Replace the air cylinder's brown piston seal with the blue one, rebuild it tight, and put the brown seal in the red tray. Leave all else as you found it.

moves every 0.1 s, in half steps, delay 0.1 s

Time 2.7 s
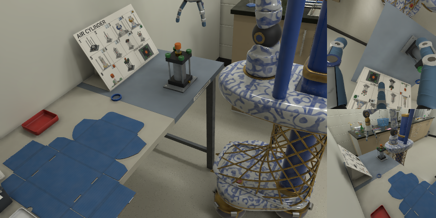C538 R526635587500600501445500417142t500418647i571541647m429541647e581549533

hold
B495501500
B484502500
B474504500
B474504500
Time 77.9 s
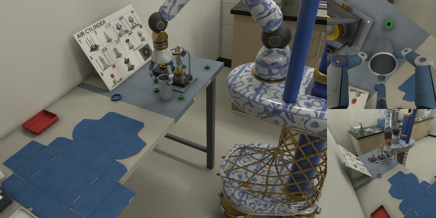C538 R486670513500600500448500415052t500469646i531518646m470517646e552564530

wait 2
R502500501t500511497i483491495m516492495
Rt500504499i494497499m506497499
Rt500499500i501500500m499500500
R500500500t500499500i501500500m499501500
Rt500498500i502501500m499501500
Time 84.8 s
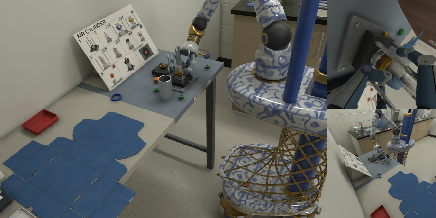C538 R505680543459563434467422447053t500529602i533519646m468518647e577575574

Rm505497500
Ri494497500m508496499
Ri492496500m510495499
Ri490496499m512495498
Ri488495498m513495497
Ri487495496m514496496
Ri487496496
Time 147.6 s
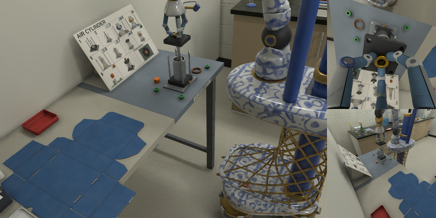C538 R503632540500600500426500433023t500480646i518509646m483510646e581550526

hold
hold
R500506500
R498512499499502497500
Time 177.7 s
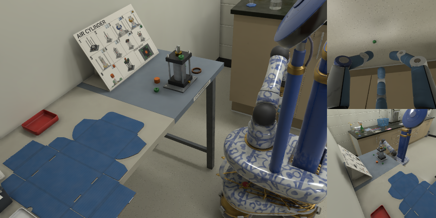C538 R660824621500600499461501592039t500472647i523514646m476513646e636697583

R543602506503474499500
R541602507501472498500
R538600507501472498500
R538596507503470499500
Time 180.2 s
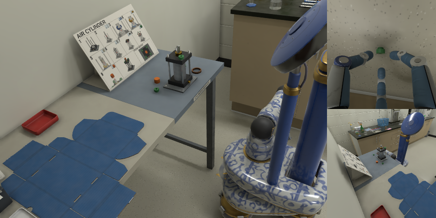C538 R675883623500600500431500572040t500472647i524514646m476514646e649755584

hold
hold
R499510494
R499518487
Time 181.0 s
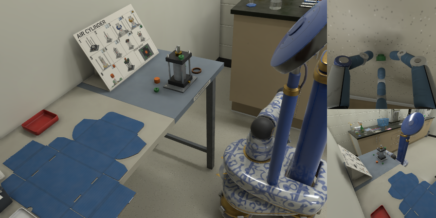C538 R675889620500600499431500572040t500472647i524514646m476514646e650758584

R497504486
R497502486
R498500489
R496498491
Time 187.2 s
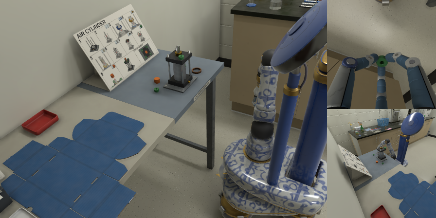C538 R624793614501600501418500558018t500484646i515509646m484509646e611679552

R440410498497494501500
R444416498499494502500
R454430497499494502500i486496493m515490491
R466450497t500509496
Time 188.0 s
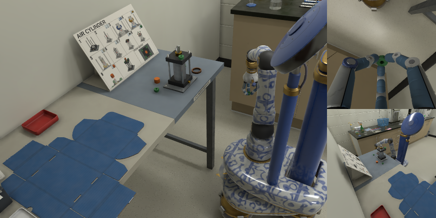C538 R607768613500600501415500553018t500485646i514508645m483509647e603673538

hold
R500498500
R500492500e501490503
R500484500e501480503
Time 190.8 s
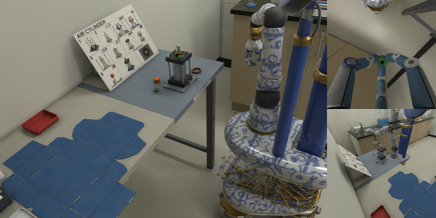C538 R607715613500600500415500553018t500485646i515509646m483509646e603620538

R500462500t499506498e500460500
R500458500e500460500
R500456500e500458500
R500456500e500458500
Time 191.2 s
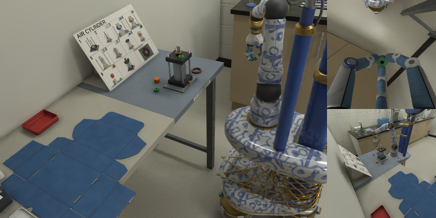C538 R607706613500600500415500553018t500485646i515509646m484509646e603611538

R500460500e500458500
R500458500e500458500
R500456500e500458500
R500456500e500458500
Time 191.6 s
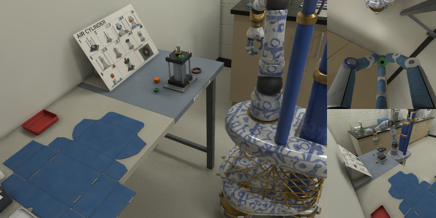C538 R607697613500600500415500553018t500485646i515509646m484509646e603602538

R500460500e500458500
R500460500e500458500
R500458500e500458500
R500458500e500458500
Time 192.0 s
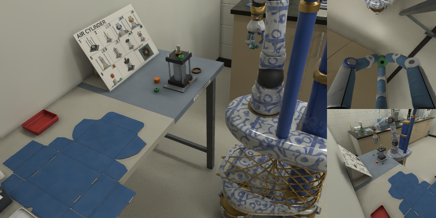C538 R607688613500600500415500553018t500485646i515509646m484509646e603593538

R500458500e500458500
R500458500e500458500
R500456500e500458500
R500458500e500458500
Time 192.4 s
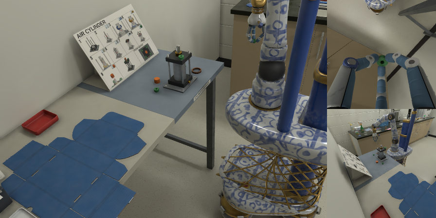C538 R607679613500600500415500553018t500485646i515509646m484509646e603584538

R500460500e500458500
R500466500e501460503
R500472500e501462506
R500476500e501470503
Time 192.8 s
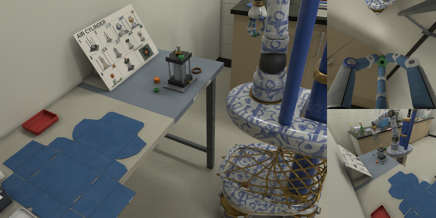C538 R607671613500600500415500553018t500485646i515509646m484509646e603575538

R500482500e500482500
R500490500t499506497i486498494e500492500
hold
hold
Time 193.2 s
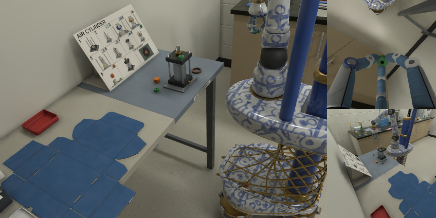C538 R607668613500600500415500553018t500485646i515509646m484509646e603573538

hold
R500490500e500492500
R500476500e500478500
R500462500e500464500
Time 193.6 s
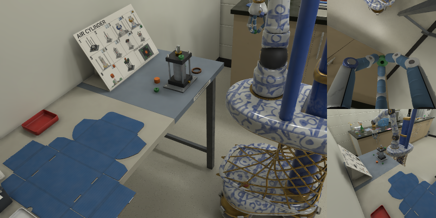C538 R607666613500600500415500553018t500485646i515509646m484509646e603571538

R498452499e499458497
R498448499e498458496
R500452500e498458499
R500456500e500458500
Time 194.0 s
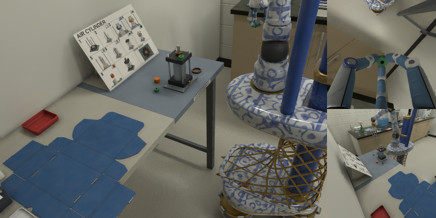C538 R607656613500600501415500553018t500485646i515509646m484509646e603562538

R500460500e502458501
R500460500e502458501
R500466500e501458503
R500478500e500468504
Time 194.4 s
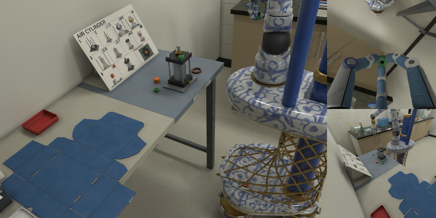C538 R607647613500600501415500553018t500485646i515509646m484509646e603552538

Rt499506497m520493489
hold
hold
hold
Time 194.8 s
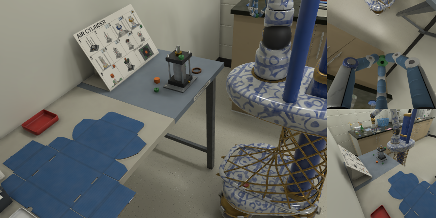C538 R607646613500600500415500553018t500485646i515509646m484510646e603551538

hold
R484498488500494500500
R463498472500490500500
R442496454500486500500
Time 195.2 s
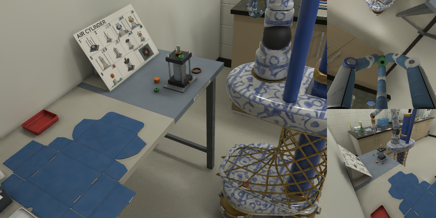C538 R604646611500600501414500551018t500485646i515509646m484510646e603551537

R425496443500482500500
R418498436500480500500
R414498434499478502500
R414496434497478501500
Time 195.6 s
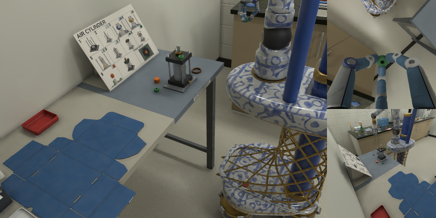C538 R586645597500600501407500537018t500485646i515509646m484510646e598548524

R414496434497478501500
R414496434499478502500
R414496434499480502500
R414498434499480502500
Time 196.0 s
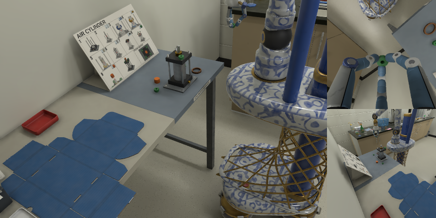C538 R567645582501600501402500522018t500485646i515509646m484510646e596548514

R413498435497478501500
R412496433497478501500
R412496433498478503500
R412498433498478503500
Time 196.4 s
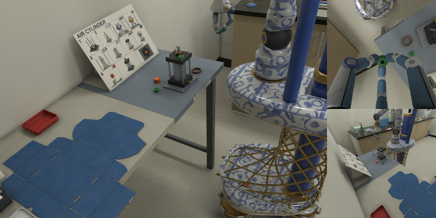C538 R549644568501600501400501505018t500485646i515509646m484510646e596548511

R413498435499478502500
R413498435497478501500
R412496433497478501500
R415498437499480502500
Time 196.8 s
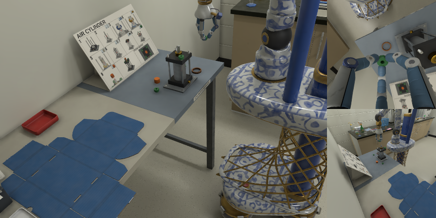C538 R531644553501600501401501489018t500485646i515509646m484510646e593548516

R418500439498480503500
R434506451498484503500
R455512467499490502500t499505497i485498493m519491489
R476510482499494502500t499505497e488504526
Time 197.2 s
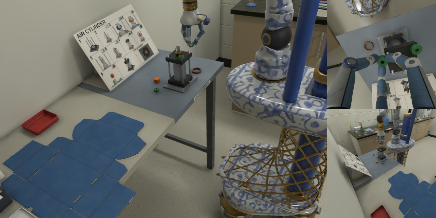C538 R517646543501600501402501478018t500485646i515509646m484510646e588549524

R492502495t499505498
hold
hold
R500506500501500503500
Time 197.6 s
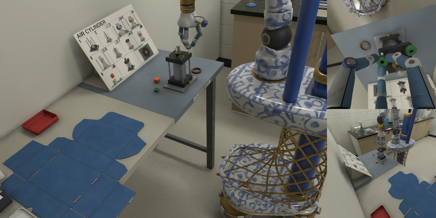C538 R515646542500600500403500477018t500485646i515509646m484510646e587549525

R499512502502500504500
R499514502
R500516500502500501500
R500516500
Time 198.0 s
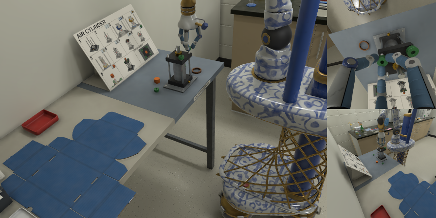C538 R515648542498600501403499477018t500485646i515509646m484509646e587549526

R500514500
R500508500
hold
hold
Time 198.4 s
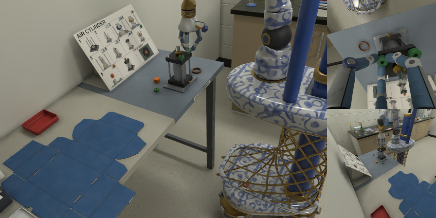C538 R515651542498600502403499477019t500485646i515509646m483510646e586549527

Rt499503499i493499498m510496496
Rt500501500i499500500m501500500
Rt500499500i501501500m499500500
Rt500498500i501501500m499501500
Rt500497500i502502500m499501500
Rt500497500i502502500m498502500
Rt500493500i505503500m495503500
Rm497502500
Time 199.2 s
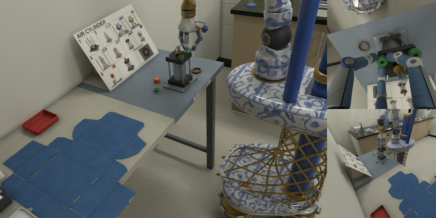C538 R515651542498600502403498477025t500481646i518511646m481511647e586549527

Rt500495500
hold
R500490500
R499470502
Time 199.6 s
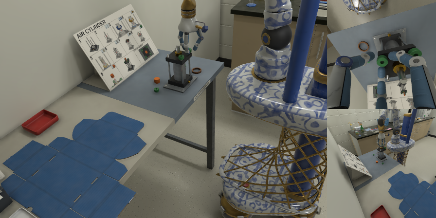C538 R515651542498600502403499477034t500475646i522513646m478513647e587549526

R498460515500506500500
R494462536498514499500
R487484558498520499500
R483514575498526499500
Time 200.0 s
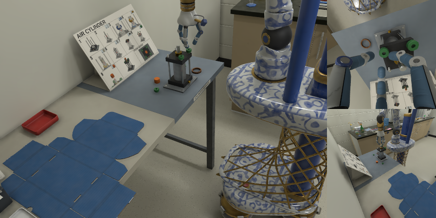C538 R515644546498600502402498482034t500475646i522513646m478513647e588549525

R482542581499528497500
R483558579501528498500
R484568573500526500500
R486574562500524500500
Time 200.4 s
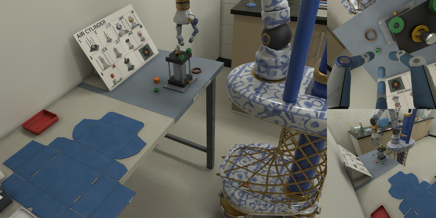C538 R511653564500600500400500504034t500475646i522513646m478513647e579555544

R490584550500520500500
R493594533502512501500e467538555
R497598519502508501500
R499596509
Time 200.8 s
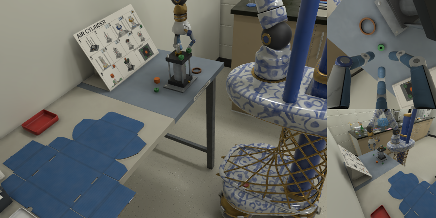C538 R509669573501600499401501516034t500475646i522513646m478513647e573562554

R499584502
R501564498
R501540498
hold
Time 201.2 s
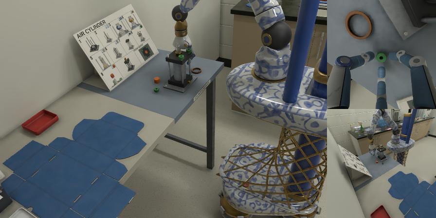C538 R508688575500600500402500518034t500475646i522513646m478513647e565570561

hold
hold
hold
Rt500502500i499499500m502498500
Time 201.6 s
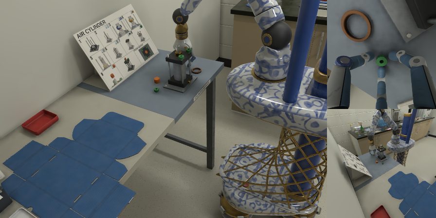C538 R508689575500600500402500517034t500475646i522513646m478513647e565570561

Rt500504500i497498500m504497500
hold
Rt500504500i497498500m504498500
Rt500504500i497498500m505498500
Rt500504500i497498500m504498500
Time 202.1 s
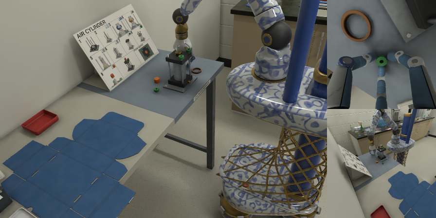C538 R508689575500600500402500517026t500479646i519511646m482510647e565570561

Rt500504500i497498500m505497500
Rt500501500i499500500m501499499
Rt500503498i496498498m505497497
Rt500506497i491495496m509494495
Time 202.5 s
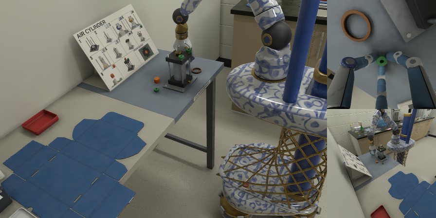C538 R508689575500600500402500517021t500482647i517510647m485509647e565570561

Rt500508496i489494495m512493494
R500492500i490494495
R500480500
R500458500
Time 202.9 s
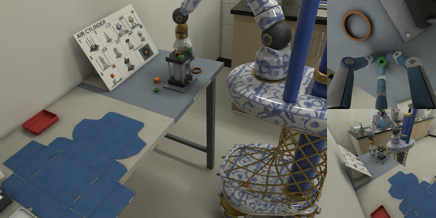C538 R508687575500600500402500517019t500482646i516509646m486508646e566569560

R499436497
R498416492
R494404484
R489402472
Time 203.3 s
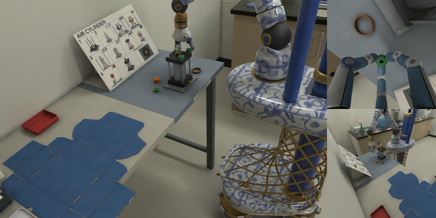C538 R508672573500600500402500517019t500482646i516509646m486508646e570564556

R486404463
R485408453
R481414448
R477432438
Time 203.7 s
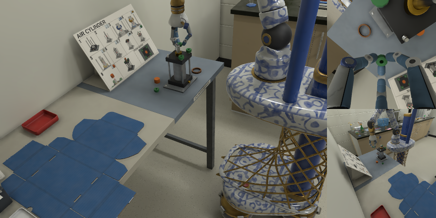C538 R505652565500600501402499517019t500482646i516509646m486508646e576557545

R475454435e501492479
R480486445
R487510461
R494514480
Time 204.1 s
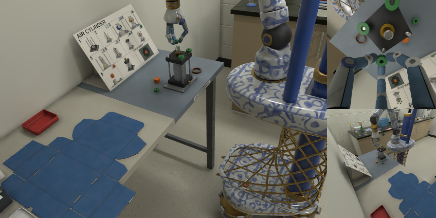C538 R501645552500600501402500517019t500482646i516509646m486508646e576554540

R497506493
hold
hold
R501506503499500502500
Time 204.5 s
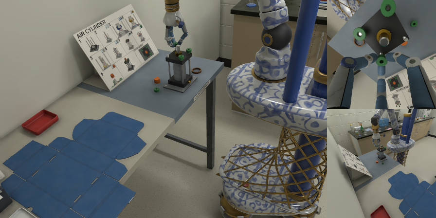C538 R500646551500600500402500517019t500482646i516509646m486508646e575555540

R503512507
R501516506499500502500
R500516500i490496496m510493495
R500514500
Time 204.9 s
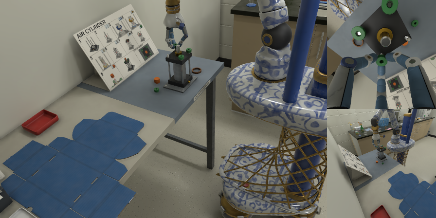C538 R500649552499600499402499517019t500482646i516509646m486508646e575555541

R500512500
R500508500
hold
hold
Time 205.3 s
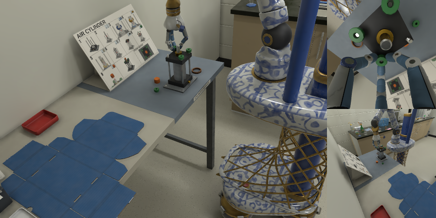C538 R500651551499600499402499517022t500480646i517510646m484509647e574556541

Rt500504499i495498498m506497498
Rt500499500i499500500m501500500
Ri501500500m499500500
Rt500498500i501501500m499501500
Rt500498500i502501500m498501500
Rt500497500i502502500m497501500
Rt500495500i504503500m494504500
Rt500496500i503502500
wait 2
